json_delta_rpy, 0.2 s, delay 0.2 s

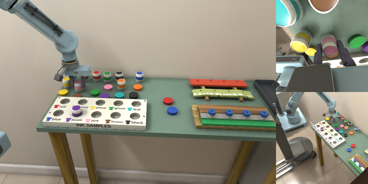R 432 -283 35, 0 0 -100, 18 -98 0, 35. Base. Camera -274 -748 535, 80 20 -56, 24 -97 0

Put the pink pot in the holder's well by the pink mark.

{"arm": {"position": {"x": -13.9, "y": -14.0, "z": 15.3}, "grip": 0.44}}
